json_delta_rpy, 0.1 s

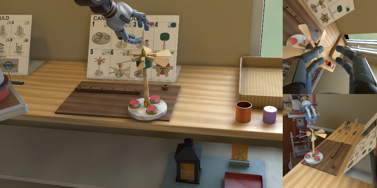R 693 22 326, 73 15 -67, 68 -1 73, 30, tips 18 -23 147, 18 23 146, -18 23 146, -18 -23 147. Base. Camera 59 -1078 731, 44 77 -45, 85 -52 -7

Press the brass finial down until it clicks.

{"arm": {"position": {"x": 2.4, "y": -1.4, "z": -2.9}, "rotation": {"roll": -4.8, "pitch": 3.3, "yaw": 3.2}, "grip": 0.23}}
